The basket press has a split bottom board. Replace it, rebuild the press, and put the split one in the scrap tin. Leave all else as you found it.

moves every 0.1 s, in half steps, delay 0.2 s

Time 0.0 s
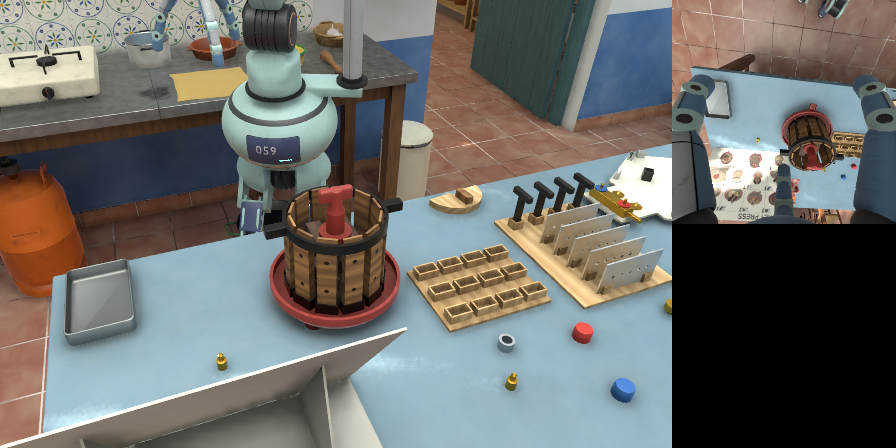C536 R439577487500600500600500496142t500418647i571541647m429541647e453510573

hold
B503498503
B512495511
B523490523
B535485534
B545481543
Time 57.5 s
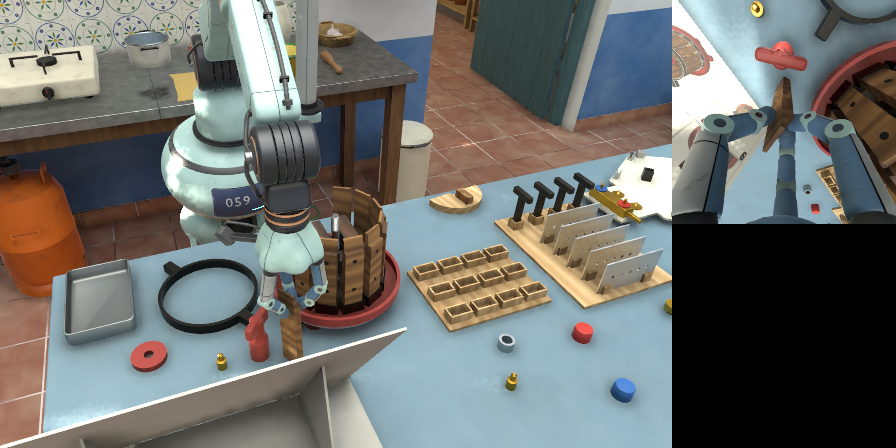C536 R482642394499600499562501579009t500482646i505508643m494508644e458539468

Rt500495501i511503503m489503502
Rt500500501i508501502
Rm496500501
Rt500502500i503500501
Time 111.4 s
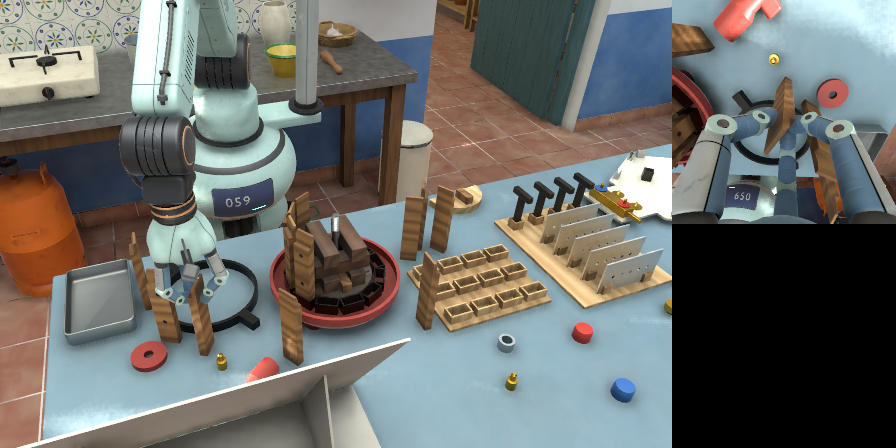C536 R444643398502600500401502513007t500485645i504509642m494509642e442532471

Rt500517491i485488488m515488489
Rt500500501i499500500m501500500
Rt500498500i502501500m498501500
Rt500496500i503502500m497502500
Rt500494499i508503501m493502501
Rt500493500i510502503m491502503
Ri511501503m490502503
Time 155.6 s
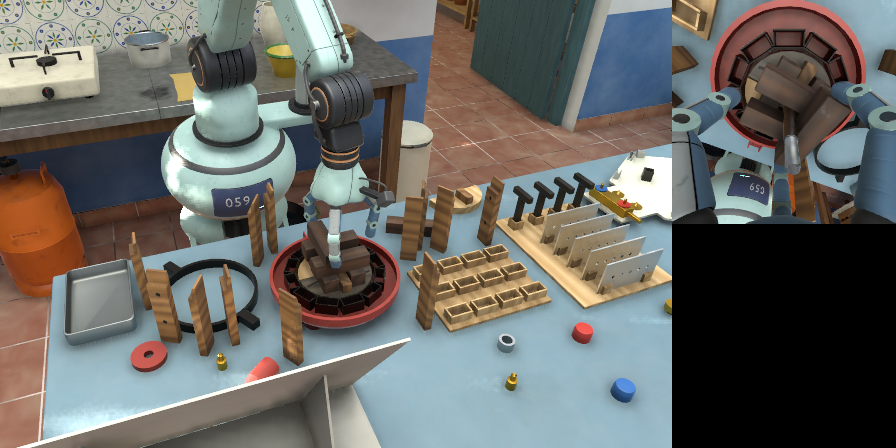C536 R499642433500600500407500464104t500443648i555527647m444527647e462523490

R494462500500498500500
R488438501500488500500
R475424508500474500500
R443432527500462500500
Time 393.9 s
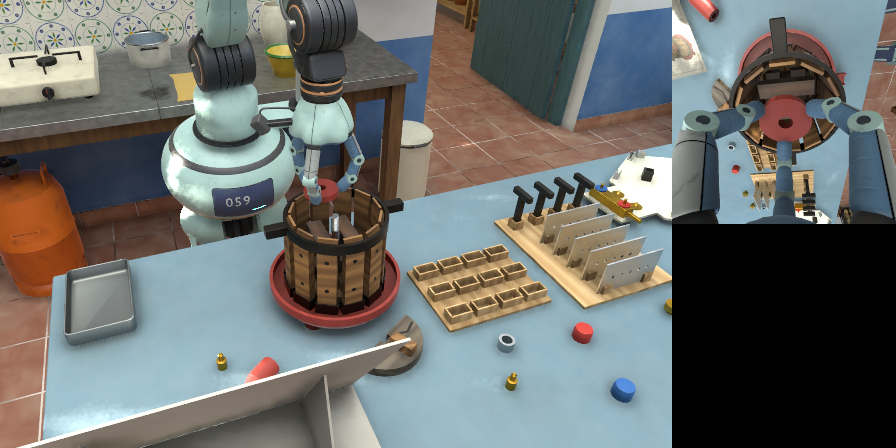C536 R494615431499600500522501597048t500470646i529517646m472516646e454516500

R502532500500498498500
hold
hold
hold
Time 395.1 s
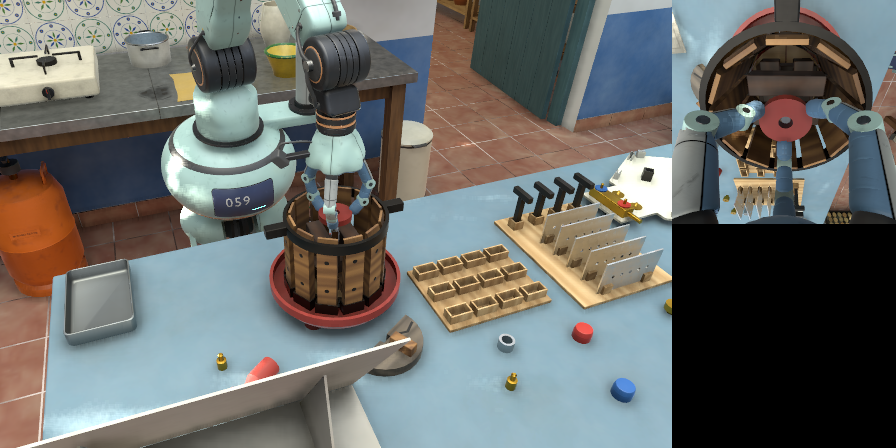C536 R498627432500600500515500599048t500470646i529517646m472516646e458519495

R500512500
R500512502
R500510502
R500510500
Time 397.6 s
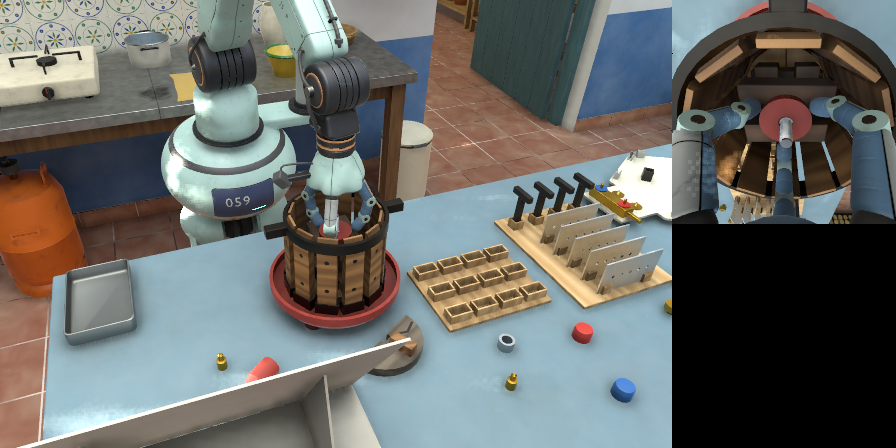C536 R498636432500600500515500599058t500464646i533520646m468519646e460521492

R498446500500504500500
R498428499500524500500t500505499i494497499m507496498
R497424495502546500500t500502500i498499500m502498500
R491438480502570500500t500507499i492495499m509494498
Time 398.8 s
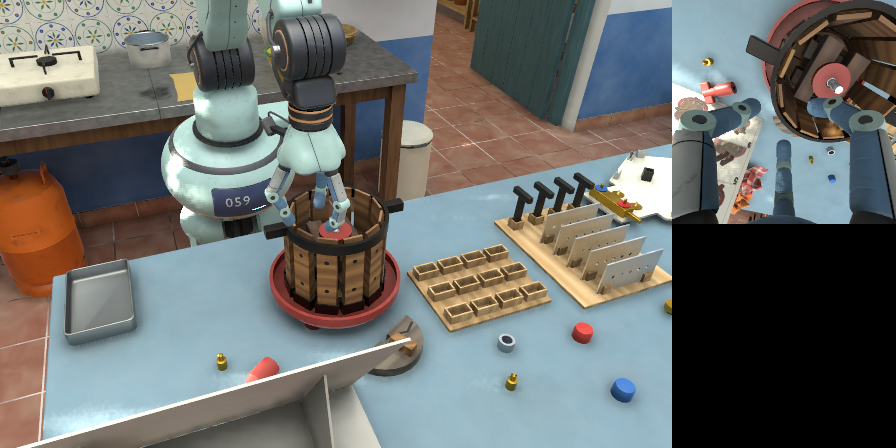C536 R489617416500600500596500529055t500465647i531518646m469518647e456522488

R460526426498592500500
R464532431498592500500
R468540440498592500500
R473548451500592500500
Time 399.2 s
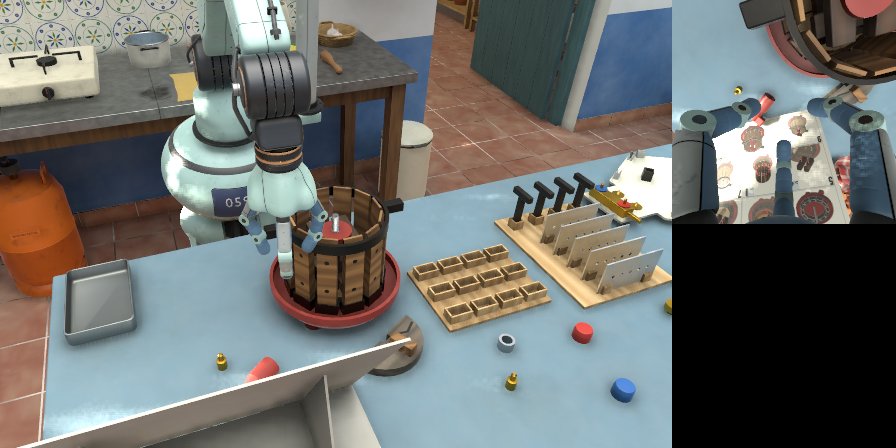C536 R479624398500600501587500451055t500465647i531518646m469518647e455531476

R480552462500588500500
R489532480498554500500
R497510495498518500500
hold
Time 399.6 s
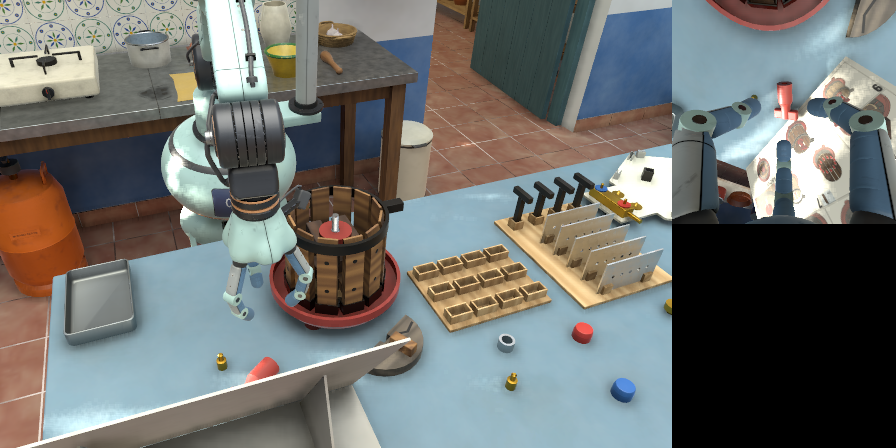C536 R473634386500600501536501407055t500465647i531518646m469518647e454541465

hold
R496532493500538500500
R495566487500578500500
R496582491500590500500
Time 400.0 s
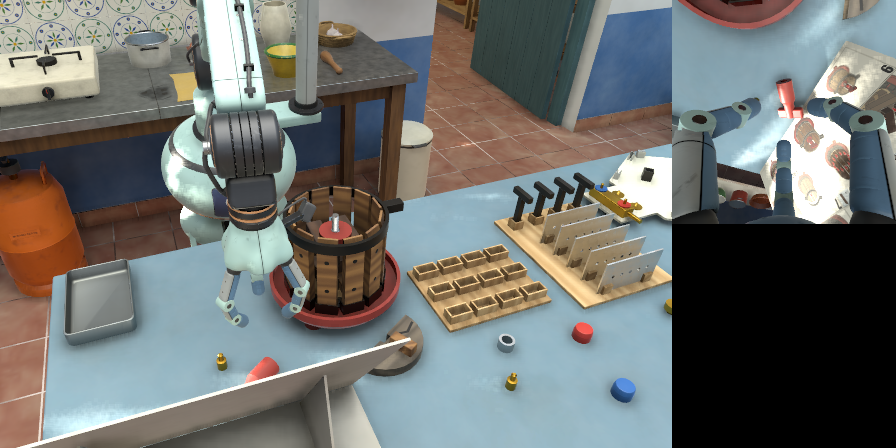C536 R472635386500600500528500404055t500465647i531518646m469518647e454541465

R497578497500584498500
R500562500498566499500
R500544500498546500500
R500522500500524500500
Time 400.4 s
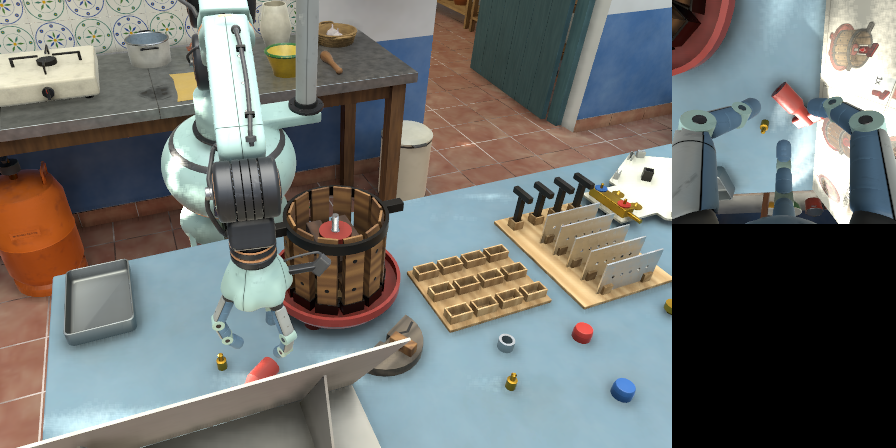C536 R471651384500600501468501405055t500465647i531518646m469518647e454549460

hold
hold
R500520502
R500544502500500500500
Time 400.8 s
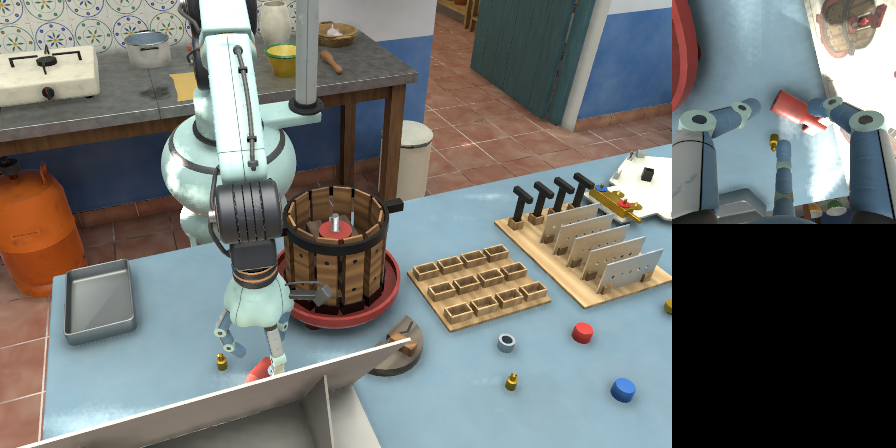C536 R471657384500600500448500415055t500464647i531518646m469518647e455551458

R500552502
R500546500
R500526500
R500510500
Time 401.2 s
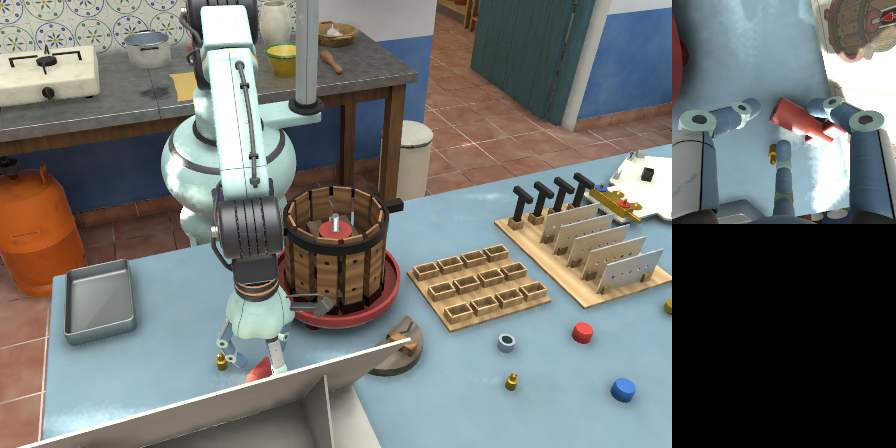C536 R471664384500600500448500415055t500464647i531518646m469518647e455555456

hold
Rt500506500i495497500m505497500
Rt500512500i490494500m511494500
R500500500500502500500t500512500i490494500
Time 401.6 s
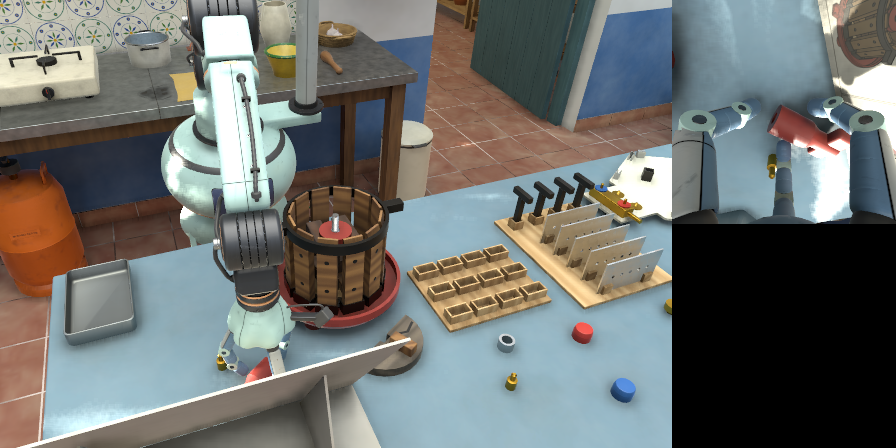C536 R471668384500600500448500415055t500464647i531518646m469518647e456557455

Ri490494500m510494500
Rt500506498i493496497m507496497
Rt500512494i485491492m516491492
Rt500518491i476487486m524487486
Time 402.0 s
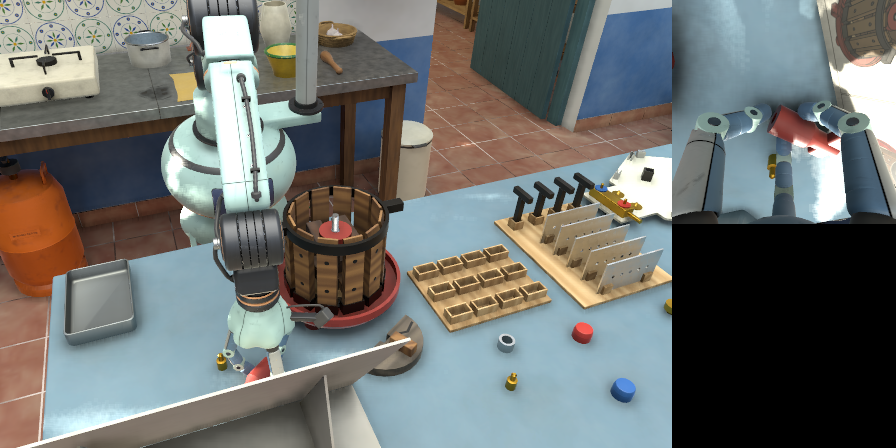C536 R471668384500600500447500415033t500476647i522513647m478512647e456557455

Rt500517491i475487485m525487485
Rt500514493
R500498500i475489486
Rt500512494m525489485
R500498500
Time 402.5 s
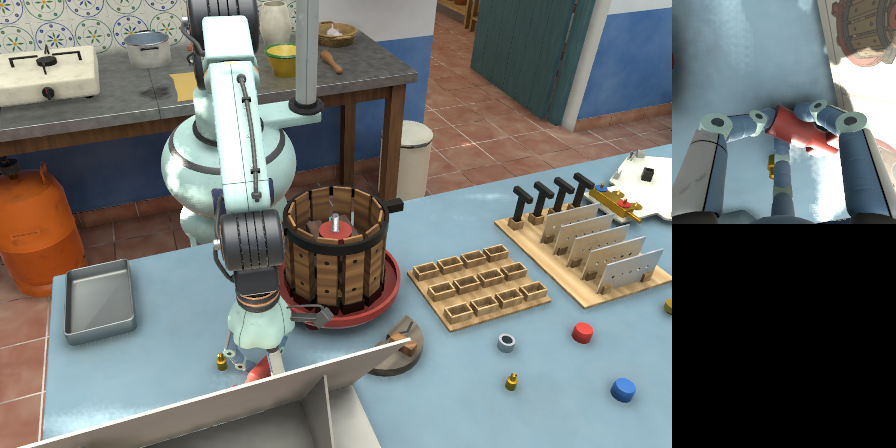C536 R471668384500600500447500415023t500484643i520509645m480508645e456557455

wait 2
R500484500
R500472500
R500478500
R500490500t500511495i474490485m526490485
R500496500
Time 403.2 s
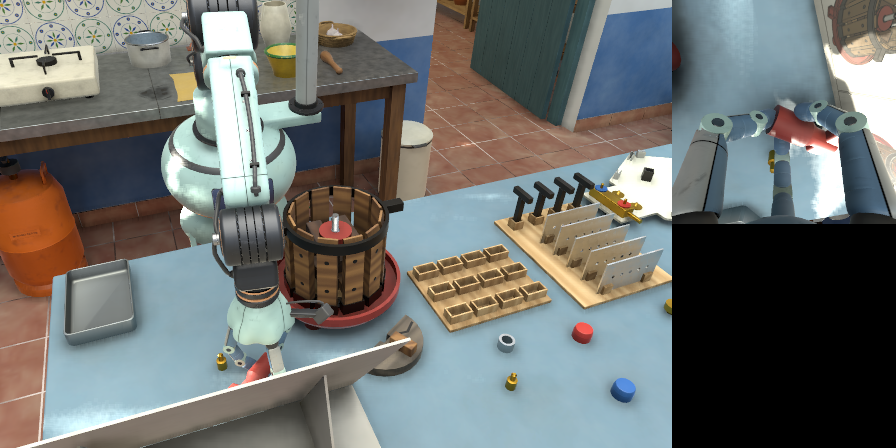C536 R471665384500600500447500415023t500485643i520509645m480508645e455555456

hold
R499496502498502500500
R499482502498514500500
R495466505500530500500
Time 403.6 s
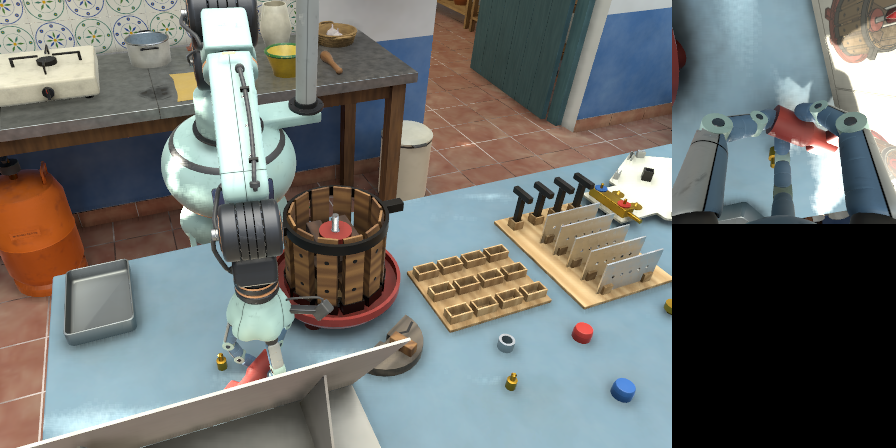C536 R471664384500600501447501415023t500485643i520509645m481509645e455555456

R486456516500552500500
R476456529500568500500
R466470544500574500500
R455488557500578500500
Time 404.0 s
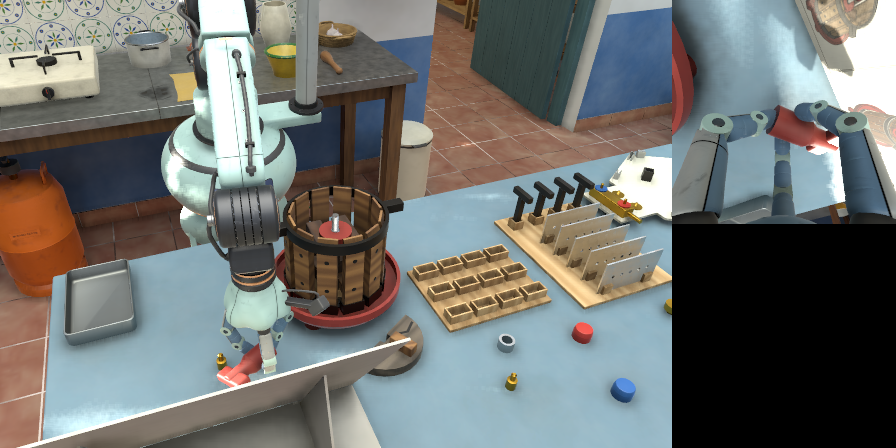C536 R470658386500600500429500429023t500485643i520509645m481509645e454550459

R447504565500578502500
R443516568500578502500t500510495i473490484m527491484
R451526560500574500500
R461530547500566500500
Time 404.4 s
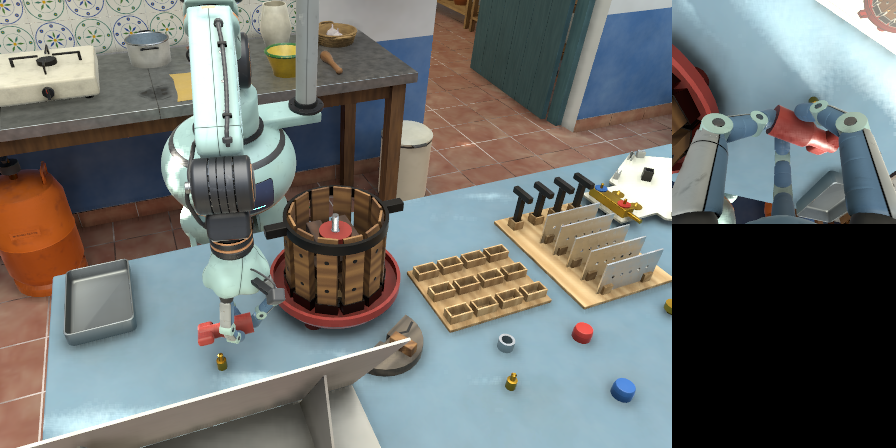C536 R462655396501600500404500473023t500485643i520509645m481509645e450539466

R473532532500554502500
R486528516500536502500
R496516507502518501500
hold
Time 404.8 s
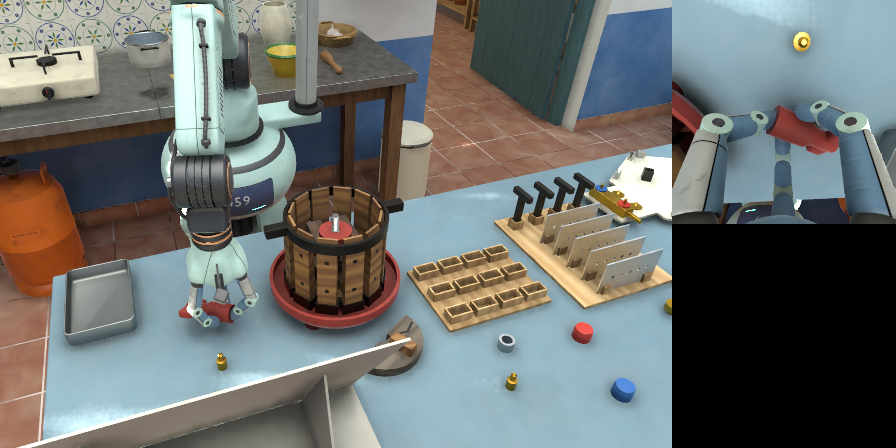C536 R452661408501600499403501525023t500485643i520510645m481509645e446536468

hold
hold
R503504497503500505500
R503512497504502509500t500509496i472491484m528491484
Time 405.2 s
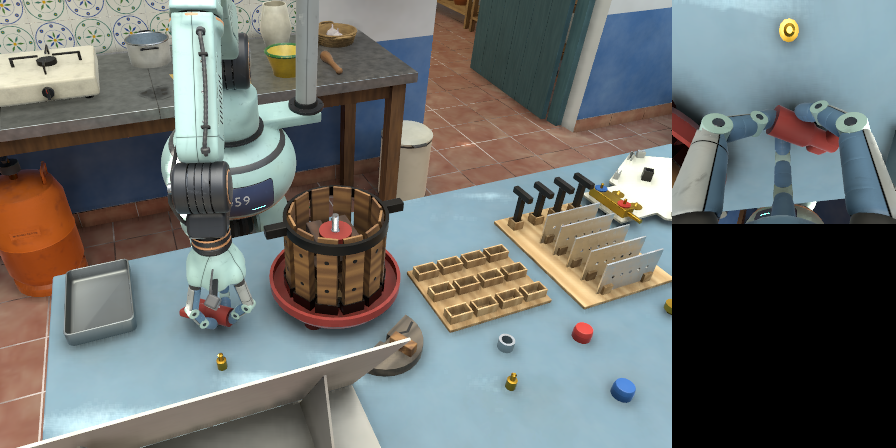C536 R451664409500600500407500537023t500485643i520510645m481509645e446537467

R503516497504502507500
R500516500
hold
hold
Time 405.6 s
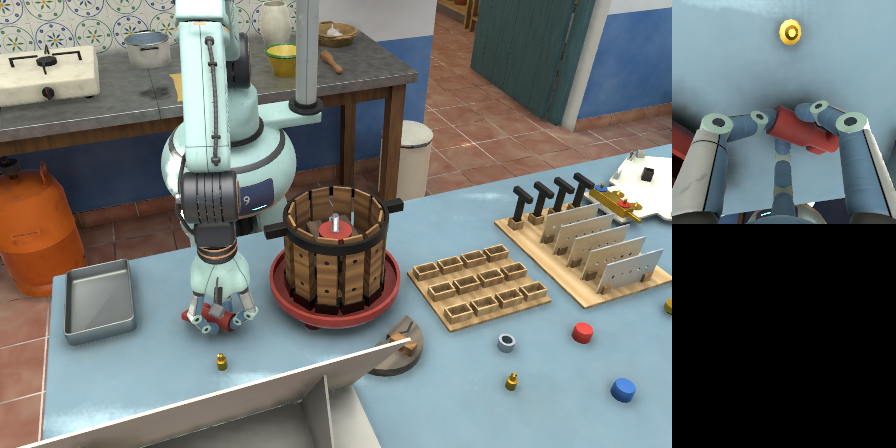C536 R452667409496600503408495538023t500485643i520510645m481509645e448539465

hold
hold
R500502500t500504498i485495493m515495493
Rt500499500i499500500m501500500
Rt500498500i502501500m498501500
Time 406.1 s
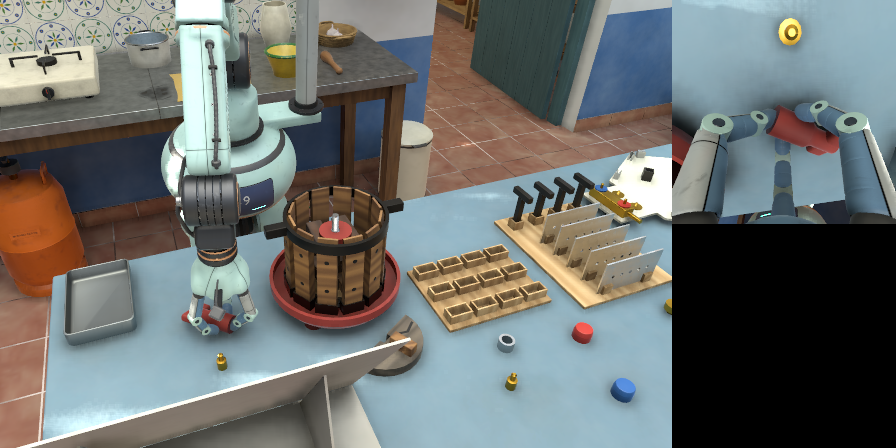C536 R451668409496600503407495538023t500485643i520510645m481509645e448540465

Rt500496500i503502500m497502500
Rt500487502i508506500m491506500
Rt500481503i510508501m489508501
Ri508506501m492506501
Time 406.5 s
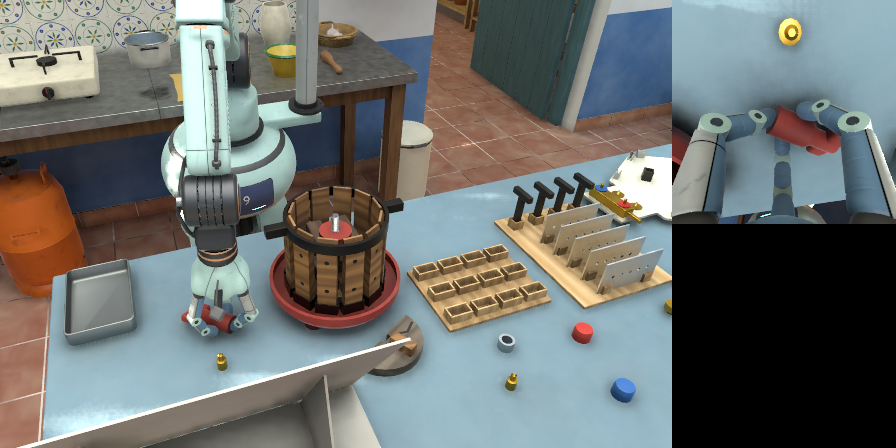C536 R451668409496600503407495538027t500484643i522511646m479510646e448540465

Rt500492502m497503501
Ri500501500m500501500
Ri499500500
R500494500t500502500i496498499m504498499
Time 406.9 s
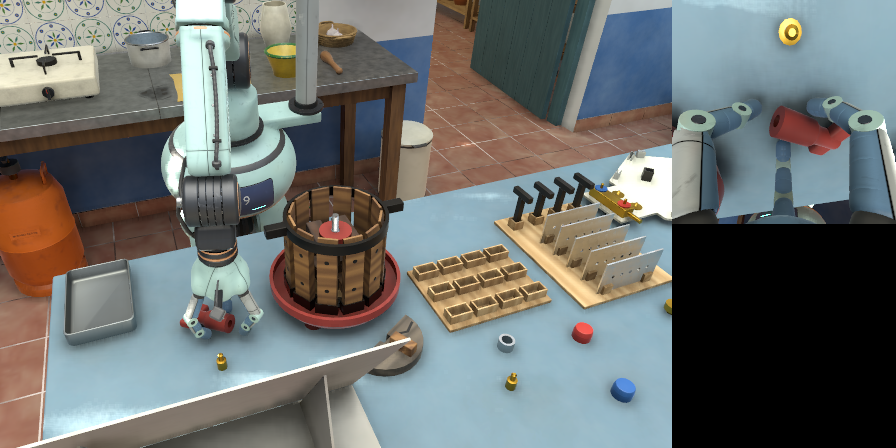C536 R451668409496600503407495538054t500466646i531517647m469517646e448540464

R500486500t500509497i488493496m512493496
R500480500t500501500i499499500m501500500
R500480500i502501501
R500482500t500491502i509505502m491506502
R500488500m493504501
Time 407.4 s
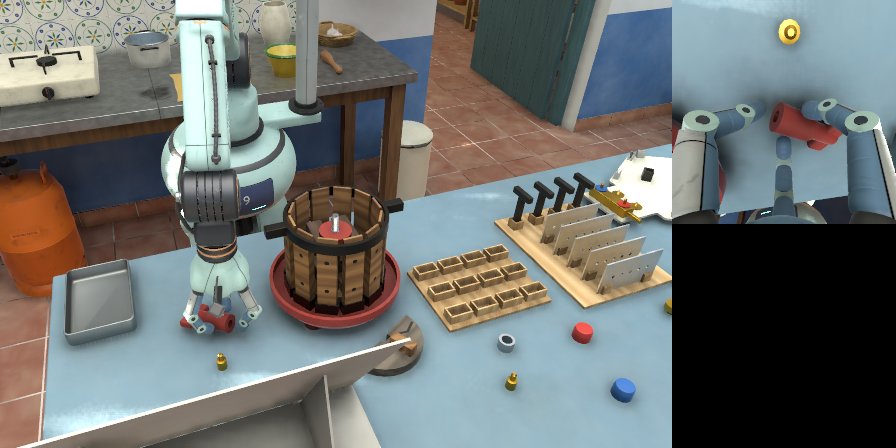C536 R451666409496600503407495538041t500471645i525514645m476513645e448539466

R500492500t500491500i508505500m491505500
R500494500
hold
Rt500498500m498501500
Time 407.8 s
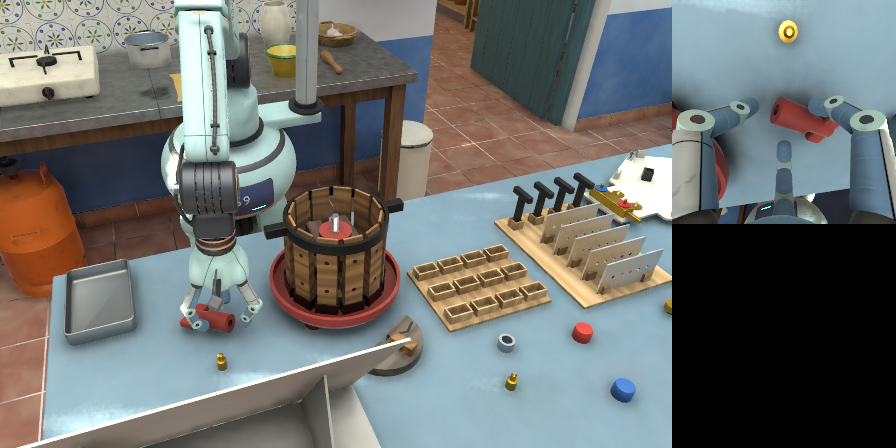C536 R451663409496600503407495538060t500462647i533519647m467519646e448537467

hold
hold
R500480500496500493500t500505500i496498500m504498500
R498462500493500481500
R495466505486500462500t500505500i496497500m504498500
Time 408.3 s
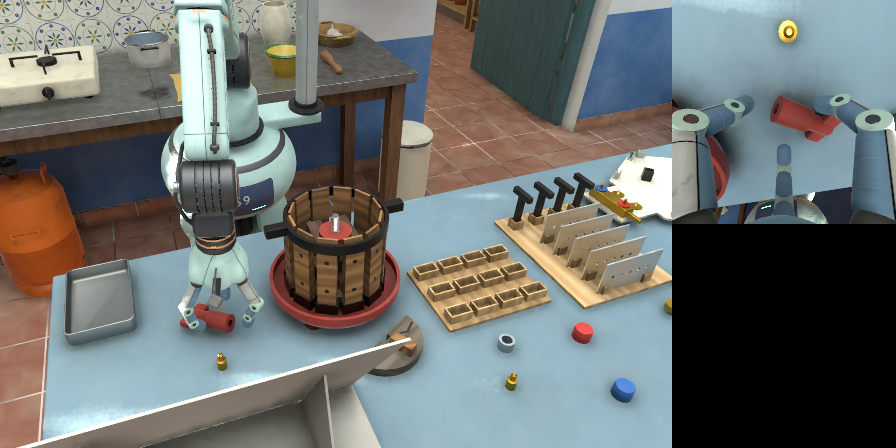C536 R451662409496600503407495538069t500457647i537521647m463521646e448537467

R491480504480498445500t500505500i496497500m504498500
R486488503476498438500t500505500i496497500m504497500
R484496502475500436500i496498500m504497500
R484502502473500435500t500503499i496498499
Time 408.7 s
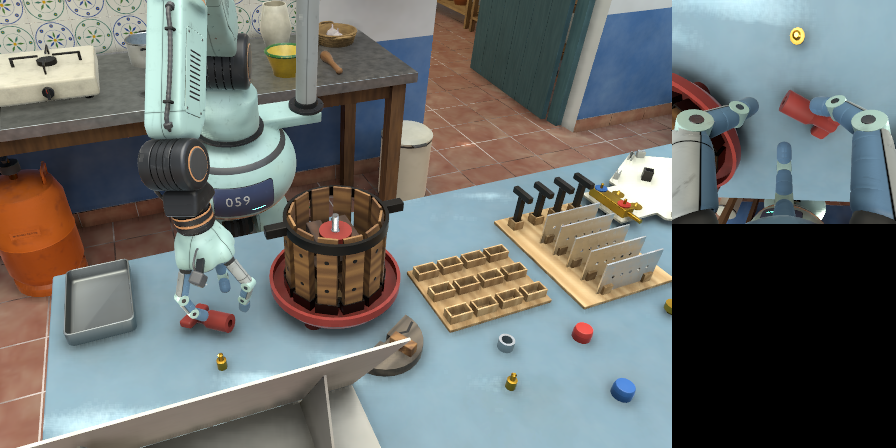C536 R452656409516599495409517537061t500462647i533519647m467520646e440531473

R480508501471500429500t500509498i489494497m511494497
R477514500468500426500t500504499i496498499m504498499
R478516502473502437500t500499501i501501501m499501501
R482514503479502452500i505503502
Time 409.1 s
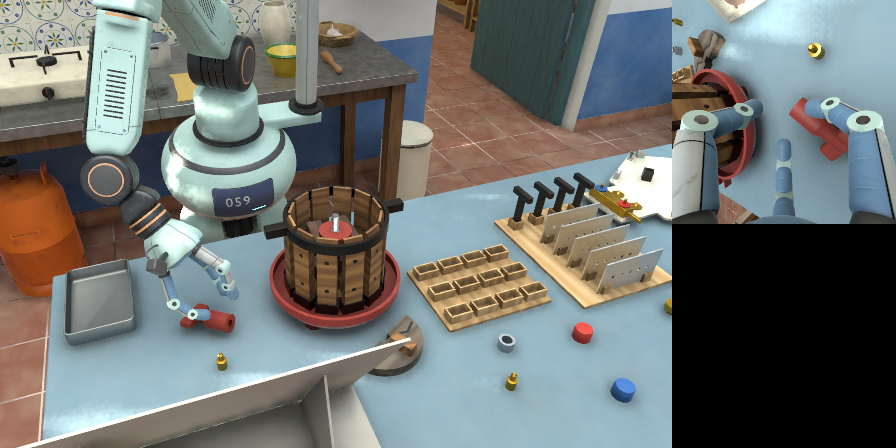C536 R450655410564573476432568527048t500468646i527516646m472516646e425536468

R492508502489500472500t500496501
R498504500495500489500
R500502502
hold
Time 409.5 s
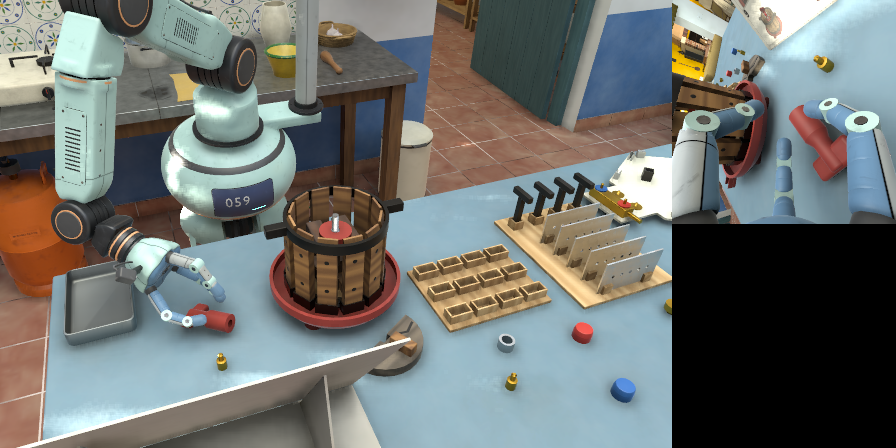C536 R447657410584543467460590516048t500468647i527516646m472516647e412550460

hold
hold
R502518500
R502534500500502500500
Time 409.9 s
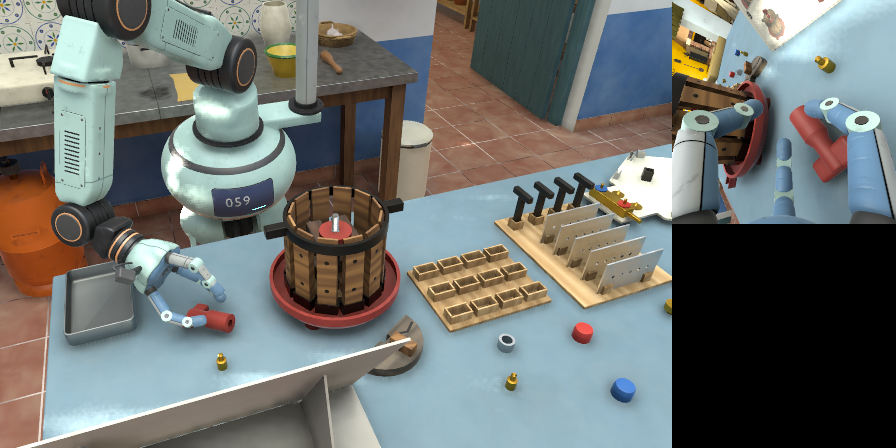C536 R447657410585540467462591514050t500467647i528516647m471517647e412551459

R502540500
R502536500
R500522502
hold
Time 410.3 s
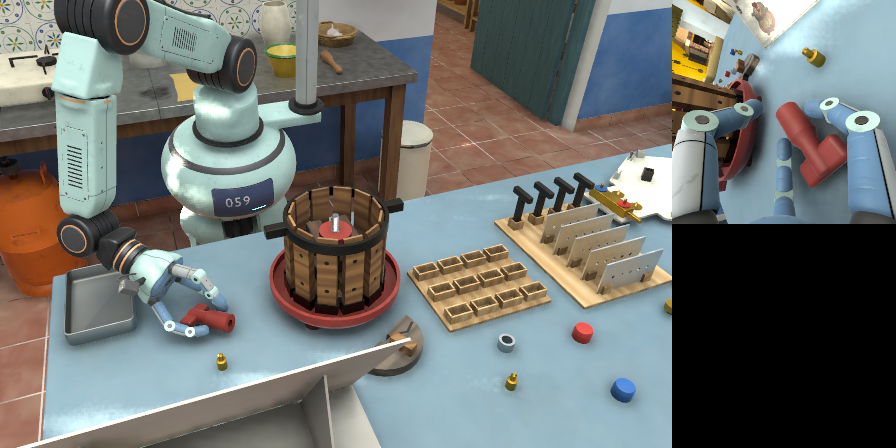C536 R447664410585540466462592515050t500467647i528516647m471517647e411556457

hold
Rt500506500i495497500m506497500
Rt500512500i489494500m511493500
Rt500512500i489494500m511493500
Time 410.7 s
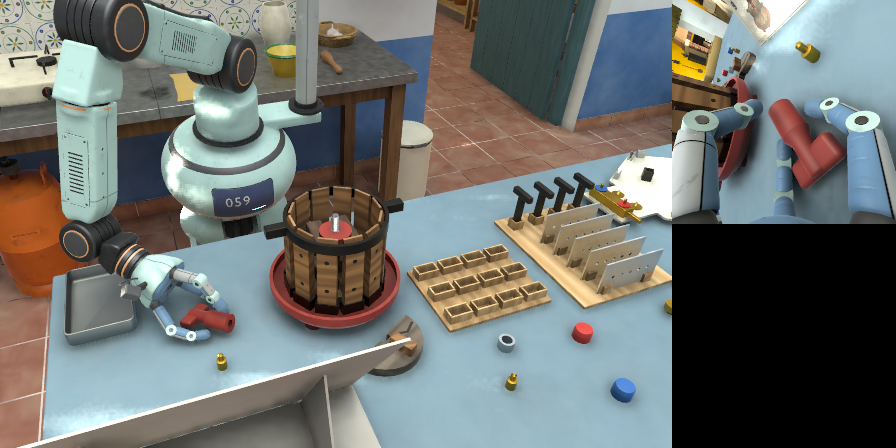C536 R447665410585540466462591515050t500467647i528516647m471517647e411558456

Rt500512500i489493500m511493500
Rt500500499i497498498m504498498
R502500500t500504496i489494493m511494493
Rt500509494i481490488m520490488
